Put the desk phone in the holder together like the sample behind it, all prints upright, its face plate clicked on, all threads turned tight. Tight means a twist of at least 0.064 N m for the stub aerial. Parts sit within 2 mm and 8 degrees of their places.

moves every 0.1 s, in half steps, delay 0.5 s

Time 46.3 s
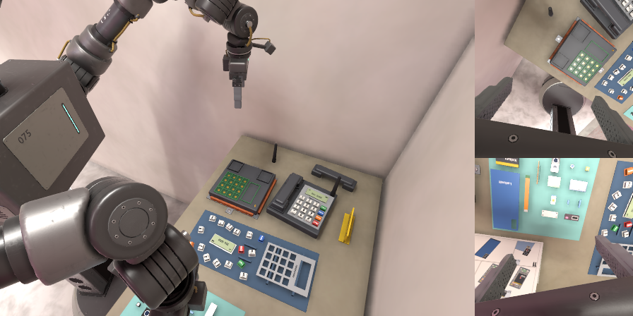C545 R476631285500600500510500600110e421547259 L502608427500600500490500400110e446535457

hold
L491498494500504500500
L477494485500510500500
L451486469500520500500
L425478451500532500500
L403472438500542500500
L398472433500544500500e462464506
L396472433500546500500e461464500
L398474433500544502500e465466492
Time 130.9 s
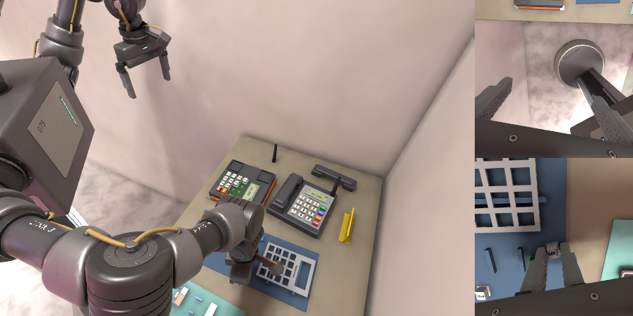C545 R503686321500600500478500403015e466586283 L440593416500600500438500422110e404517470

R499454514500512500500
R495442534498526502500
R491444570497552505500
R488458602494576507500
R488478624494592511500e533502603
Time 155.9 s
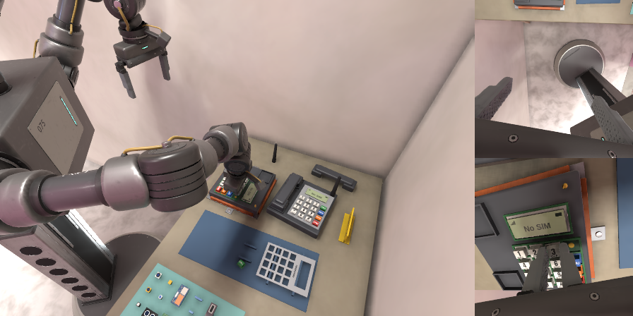C545 R500677389501598521455519413016e474582324 L440593416500600500438500422110e404518470

hold
R500492500
R498486500
R499482496498496500500
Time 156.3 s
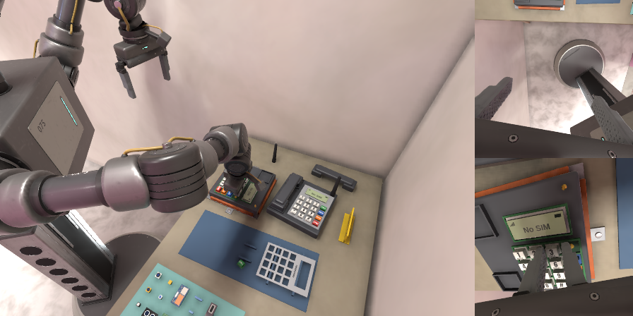C545 R500677389501598521455519413022e474582324 L440593416500600500438500422110e404518470

R499484485498490500497
R499490447494466499500
R497496401490440498500
R497500360486418497500
R499500342487408495500e491486416
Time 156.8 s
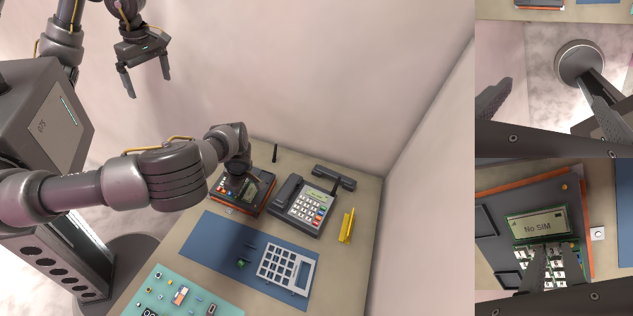C545 R501676389501598521455519413022e474581324 L440593416500600500438500422110e404518470

R499500336485402493500e489500401
R500504338488400491500e484512392
R502518349488404489500e480524393
R503532364490416488500e479526407
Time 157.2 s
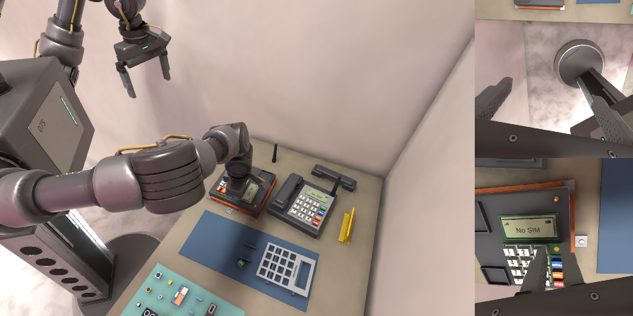C545 R500674379498598517474516405019e473577319 L440593416500600500438500422110e404518470

R499536408493442492500e484522439
R500528451497468495500
R501516488
hold
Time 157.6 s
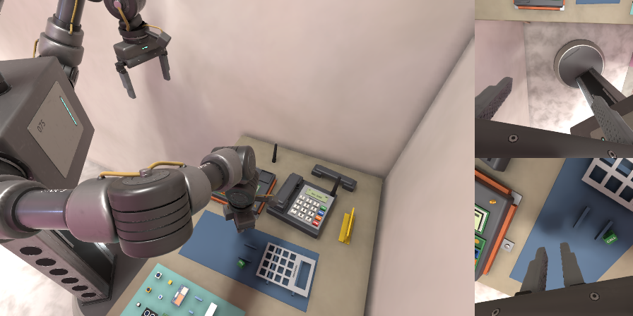C545 R500674348495600506537507407019e470576300 L440593416500600500438500422110e404517471

hold
hold
hold
R500512498
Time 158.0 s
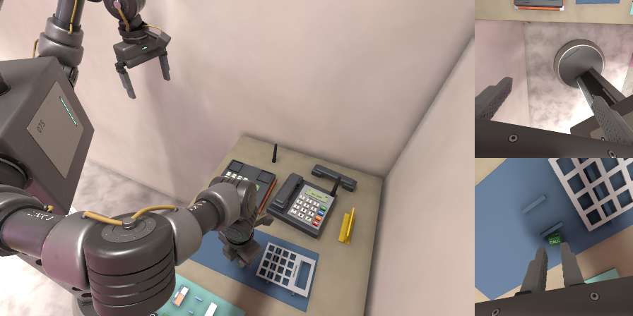C545 R500680328500600500572500431019e467580287 L440593415500600500438500422110e404517470

R500524500
R498528500
R500522502
hold
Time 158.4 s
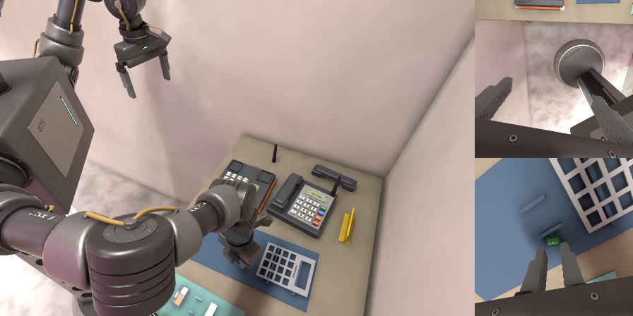C545 R500681328500600500573500432019e467580287 L440593416500600500438500422110e404517470

R500504500500500500495
hold
hold
hold
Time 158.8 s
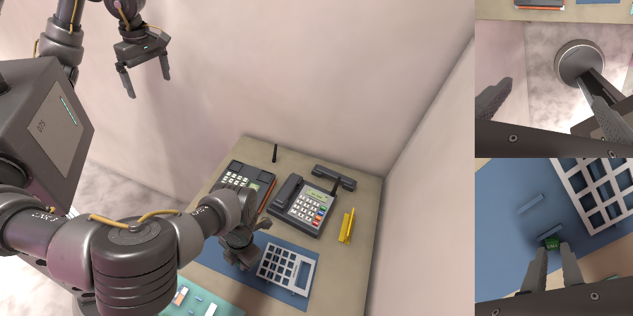C545 R500685328500600500573500431019e468583287 L440593416500600500438500422110e404517470

R500498500
R500486500
R499472504500502500500
R497454516500510502500
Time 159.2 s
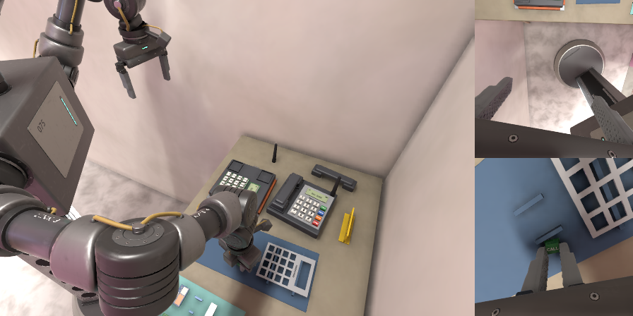C545 R500686328500600500573500431016e468584287 L440593416500600500438500422110e404517470

R495444532501522504500
R493446568503544507500
R491458600506564510500
R488476622508578510500e521506566
R489490627510584510500e520516568
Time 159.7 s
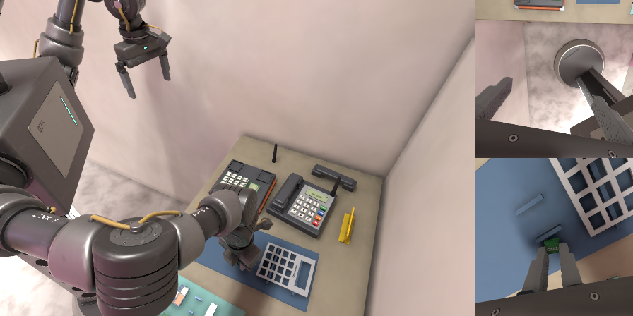C545 R501684328500600500572500431016e468582287 L440593416500600500438500422110e404517470

R489500627510584508500
R491500627513586507500
R491500625513584505500
R493500619514580503500
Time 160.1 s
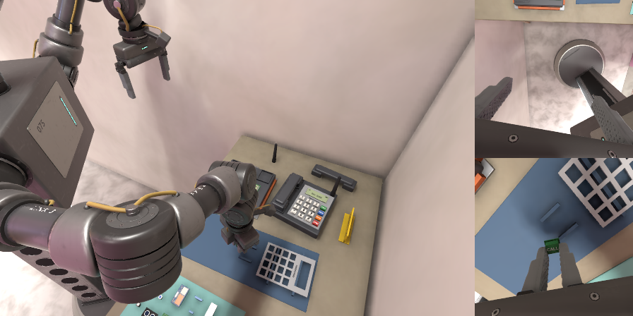C545 R499674340497600503552504415016e469579293 L440593415500600500438500422110e404517470

R495502591510560502500
R498506559506538501500
R498510526504518501500
R500514508
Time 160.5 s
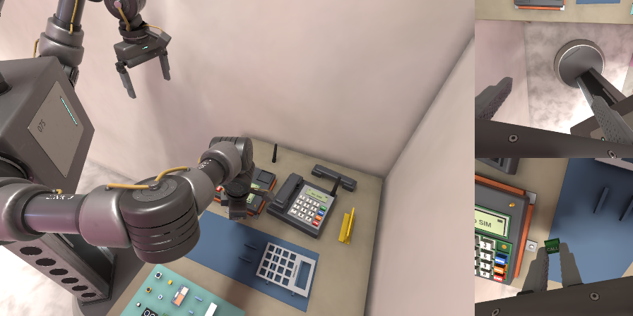C545 R497673365495599512498512401016e473583306 L440593416500600500438500422110e404517470

hold
R500506498500500498500
R500500500
hold
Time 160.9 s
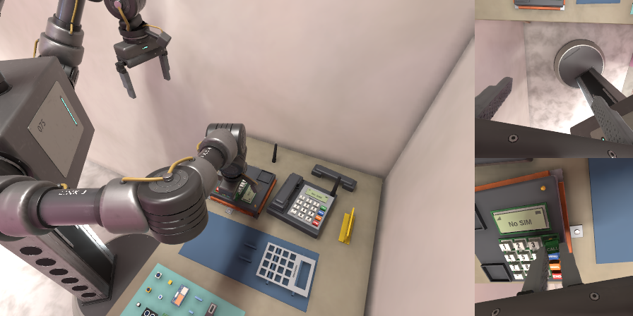C545 R496673383500598520458518411016e474588315 L440593416500600500438500422110e404517470

hold
R498504500
R498508500
R498508500
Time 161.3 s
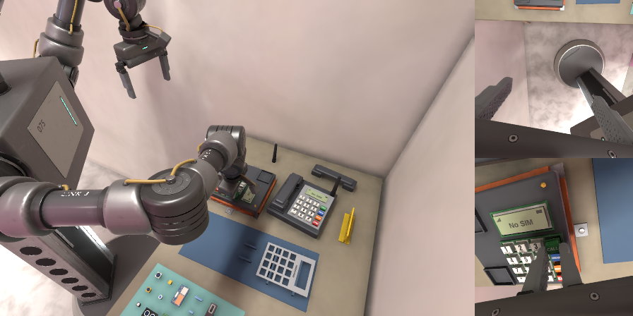C545 R496675384501598521455519413016e474590315 L440593416500600500438500422110e404517470

R500506498
R500504498
R501504496
hold
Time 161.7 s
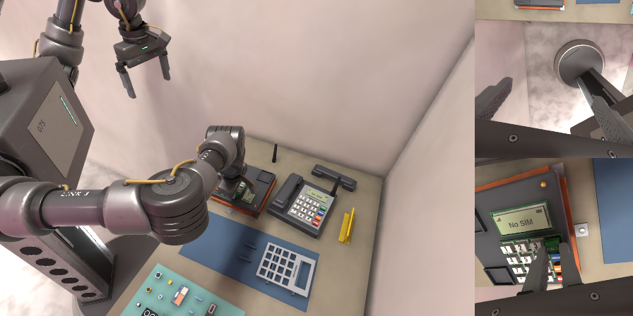C545 R496676384501598521455519413016e474590315 L440593416500600500438500422110e404517470

R500502498500500500506
hold
hold
hold
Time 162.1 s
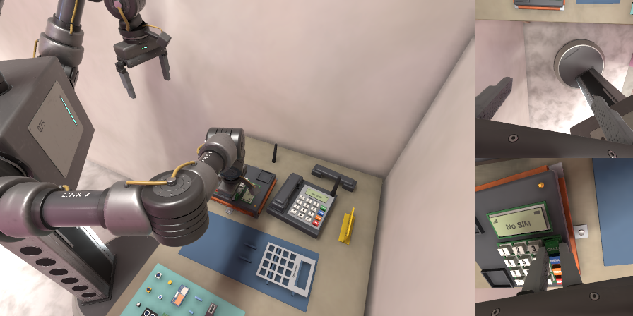C545 R496677384501598521455519413016e475591315 L440593416500600500438500422110e404517470

hold
hold
R500492500
R500486500
R503482497
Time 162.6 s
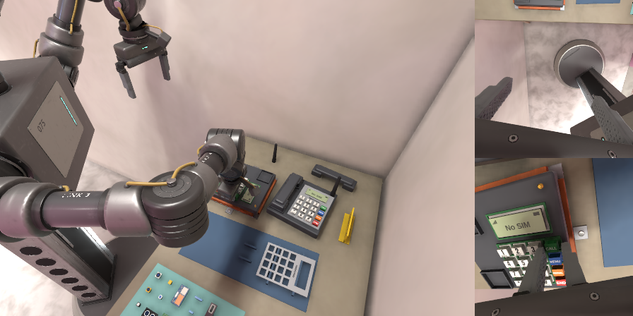C545 R496677384501598521455519413022e475592314 L440593416500600500438500422110e404517470

R507486487498500500540
R525490458496498501540
R547496424491498502540e496480471
R567500396489498502540
R577500382488498499540
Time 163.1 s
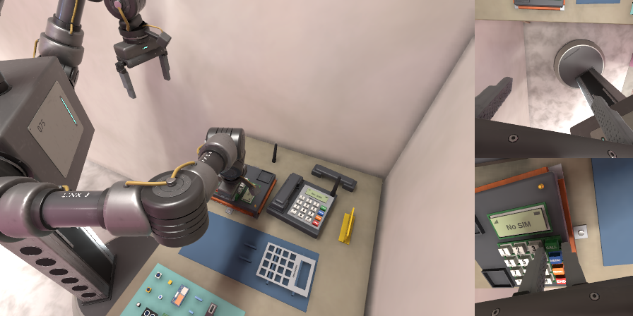C545 R496676384501598521455519413022e474591314 L440593416500600500438500422110e404517470

R578500376486498499540
R578500376486498499540
R578500378485498501529
R580502378487498501500
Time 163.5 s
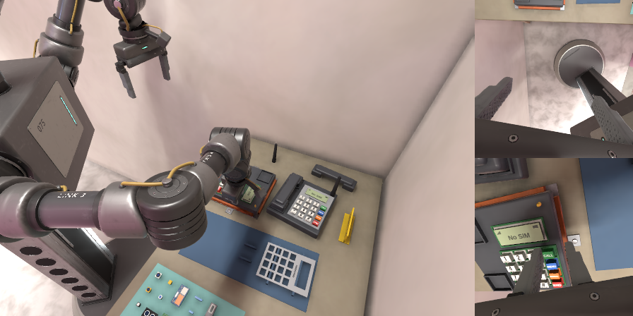C545 R501674376501598518456517412038e474588311 L440593416500600500438500422110e404517470

R576514385488498499500
R565530397488498499500
R544534430490498498500
R524528464
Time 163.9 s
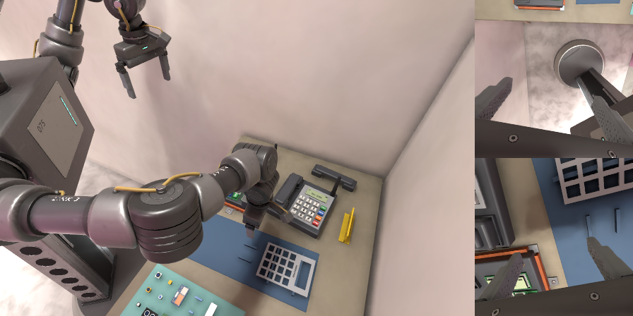C545 R516674353500599510457509410096e473586306 L440593416500600500438500422110e404517470

hold
R500506498
hold
hold
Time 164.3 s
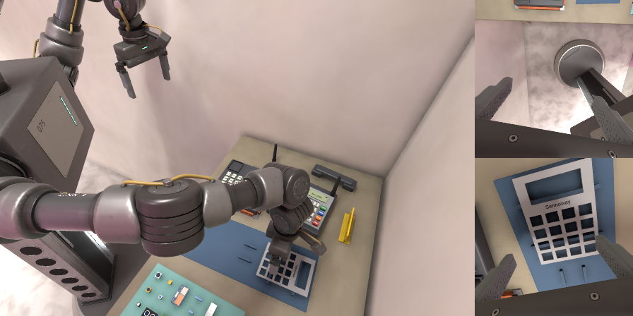C545 R530677330499600502458502409110e474589310 L440593416500600500438500422110e404517470

hold
R500510502
R500520502
R500526500
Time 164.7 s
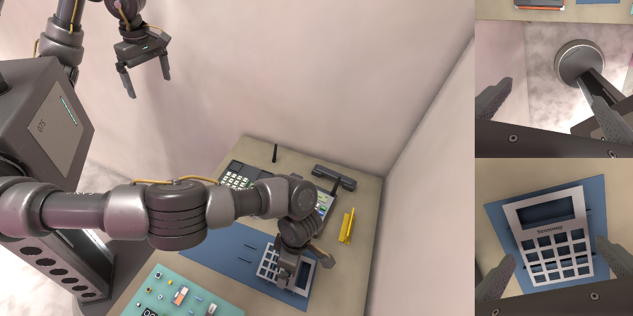C545 R533680326500600500459500409110e474593313 L440593416500600500438500422110e404517470

R502524500
R500518500
R500512500
hold
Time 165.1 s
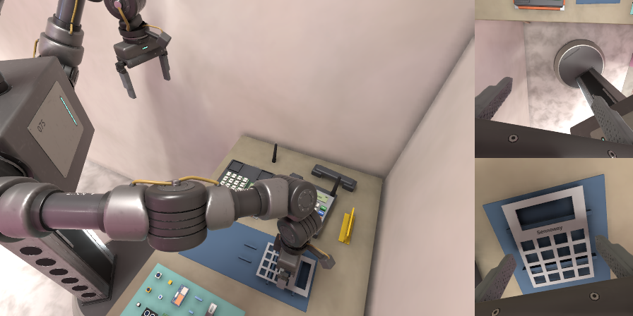C545 R533681326500600500458500409110e474593313 L440593416500600500438500422110e404517470

R500500500500500500493
hold
hold
hold
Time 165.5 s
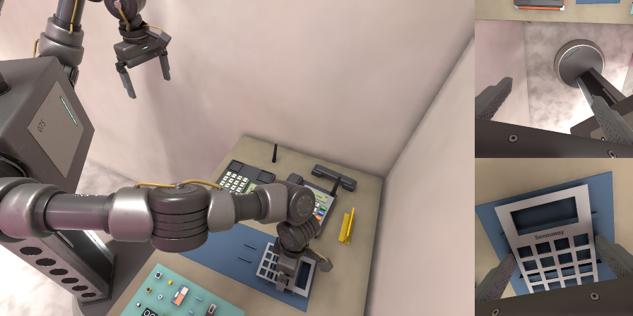C545 R533686326500600500458500409110e475597314 L440593416500600500438500422110e404517470

hold
R498488502500500500497
R498472502
R500452502
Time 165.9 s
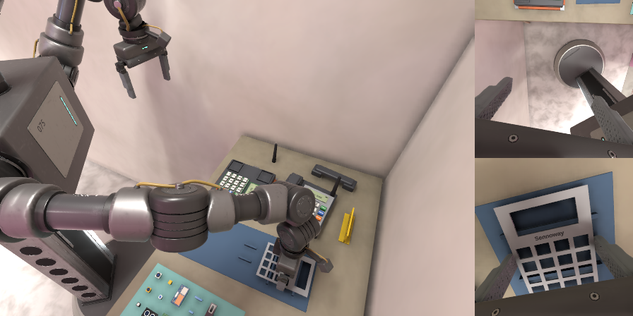C545 R533686325500600500458500409106e475597314 L440593416500600500438500422110e404517470

R496440507
R483434533
R468438565e494442490
R453456592500502500500e495454503
R446476609e498468520
R442492616500502502500e500486531
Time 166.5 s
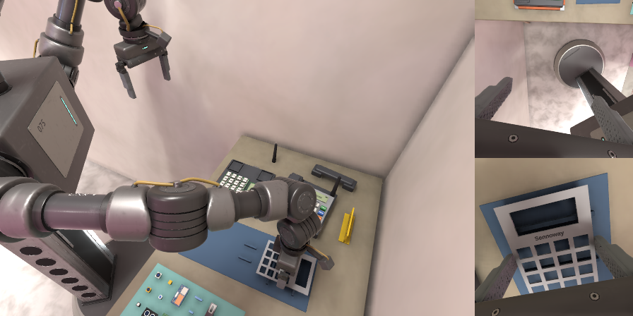C545 R533681326500600500458500409106e474594313 L440593416500600500438500422110e404517470

R442498616500502502500
R442500616e499492551
R442500616502502500500e498486559
R443500614
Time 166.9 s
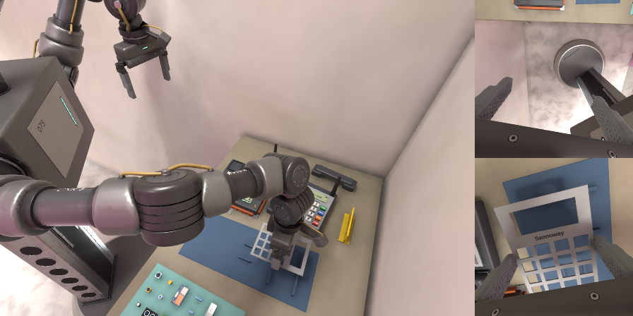C545 R529671334501600500458500409106e474584312 L440593415500600500438500422110e404517470

R440498616500502500500
R443502614500502500500
R446504607
R460520581
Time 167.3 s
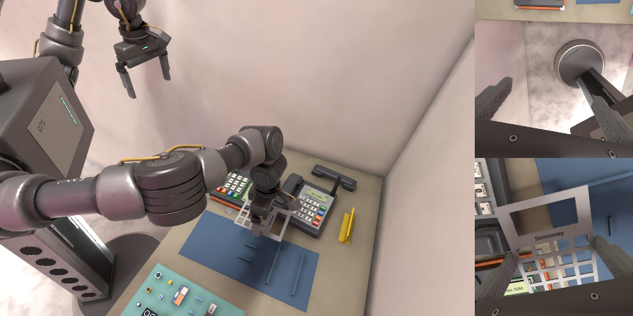C545 R518669356500600500457500410106e474581319 L440593416500600500438500422110e404517470

R474536552
R489540522502502502500
R497530505
R500516498
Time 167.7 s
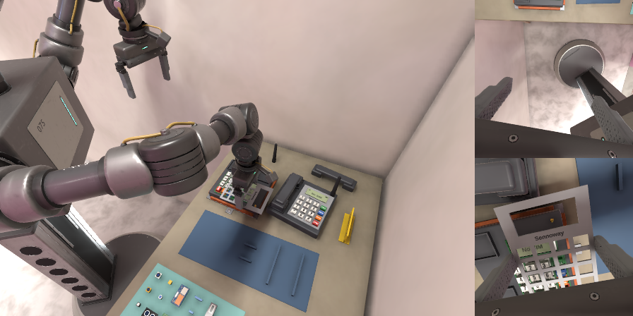C545 R506669381500600500455500411106e473581333 L440593416500600500438500422110e404517470

hold
hold
hold
hold
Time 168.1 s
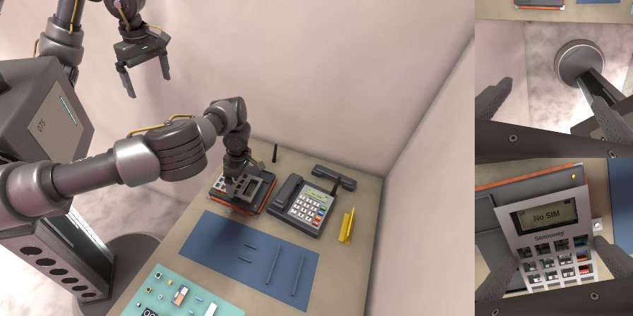C545 R500675393500600500455500411106e471585343 L440593416500600500438500422110e404517470

R500502500498500498500
R500504500
R500506500
R500506500
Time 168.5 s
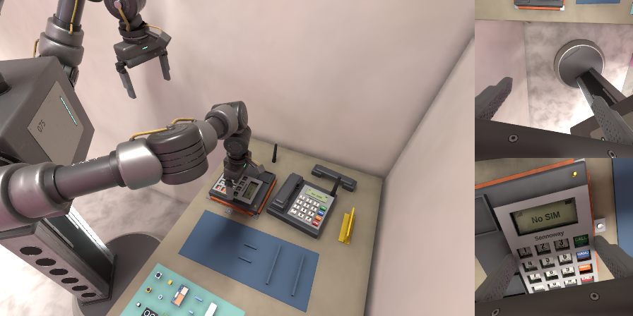C545 R500677393499600500454500411106e472587343 L440593416500600500438500422110e404517470

R500508500
R500508500
R500508498
hold
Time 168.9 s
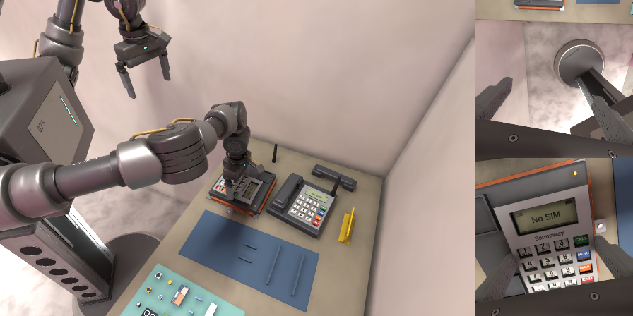C545 R500677393500600500454500411106e472587343 L440593416500600500438500422110e404517471

R500504500
R500502500500500500504
hold
R500500500
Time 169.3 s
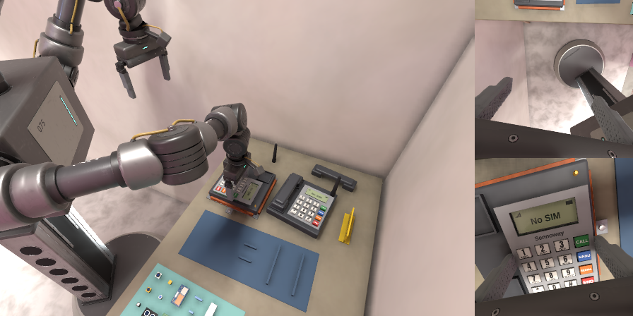C545 R500679393500600500454500411106e472588343 L440593416500600500438500422110e404517471

hold
hold
hold
R500490500
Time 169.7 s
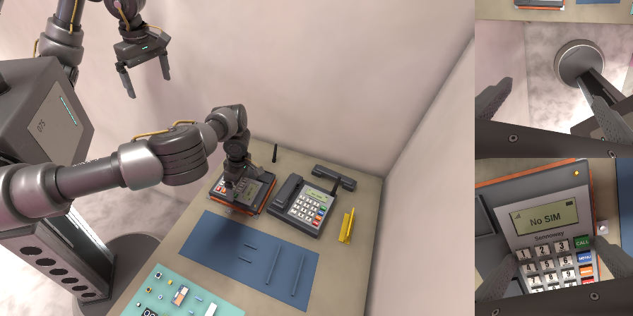C545 R500679393500600500454500411106e472588343 L440593416500600500438500422110e404517470

R498480502
hold
R498492500
hold
R500500500500500502487
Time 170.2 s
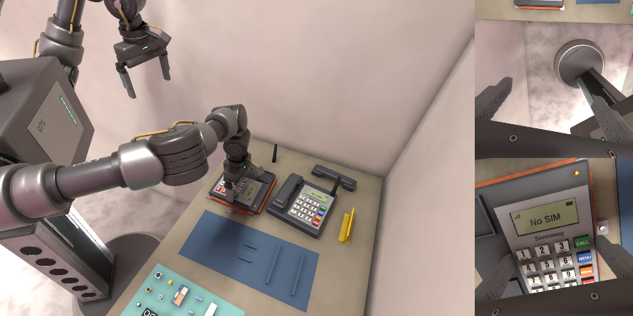C545 R500679393500600500454500411110e472589343 L440593416500600500438500422110e404517470

R500500500
hold
hold
hold
